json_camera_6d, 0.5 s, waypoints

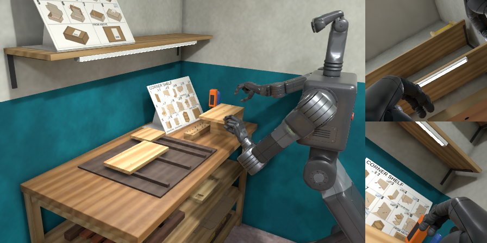R 323 -141 1772, -57 54 62, -52 -82 23, 37, tips 15 21 124, 24 73 126, 6 73 125, -10 40 66, -21 39 60. L 226 8 1630, -75 -26 60, -5 94 35, 26, tips 15 -26 124, 24 -67 125, 6 -67 125, -10 -41 66, -21 -39 60. Base. Camera 689, 3 -94 -34
{"right": {"position": [0.323, -0.141, 1.772], "rotation": [-0.636, 0.196, -0.746, -0.525, -0.819, 0.232], "gripper": 0.037, "thumb": [0.015, 0.021, 0.124], "index": [0.024, 0.073, 0.126], "middle": [0.006, 0.073, 0.125], "ring": [-0.010, 0.040, 0.066], "little": [-0.021, 0.039, 0.060]}, "left": {"position": [0.226, 0.008, 1.630], "rotation": [0.655, -0.234, 0.719, -0.047, 0.936, 0.349], "gripper": 0.026, "thumb": [0.015, -0.026, 0.124], "index": [0.024, -0.067, 0.125], "middle": [0.006, -0.067, 0.125], "ring": [-0.010, -0.041, 0.066], "little": [-0.021, -0.039, 0.060]}, "base": [0.000, 0.000, 0.000]}

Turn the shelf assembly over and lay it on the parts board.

{"right": {"position": [0.360, -0.072, 1.779], "rotation": [-0.506, 0.239, -0.828, -0.173, -0.969, -0.174], "gripper": 0.038, "thumb": [0.015, 0.021, 0.124], "index": [0.024, 0.073, 0.126], "middle": [0.006, 0.074, 0.125], "ring": [-0.010, 0.040, 0.067], "little": [-0.021, 0.039, 0.060]}, "left": {"position": [0.226, 0.008, 1.630], "rotation": [0.654, -0.233, 0.720, -0.047, 0.937, 0.346], "gripper": 0.026, "thumb": [0.015, -0.026, 0.123], "index": [0.024, -0.067, 0.125], "middle": [0.006, -0.067, 0.125], "ring": [-0.010, -0.041, 0.065], "little": [-0.021, -0.039, 0.060]}, "base": [0.000, 0.000, 0.000]}
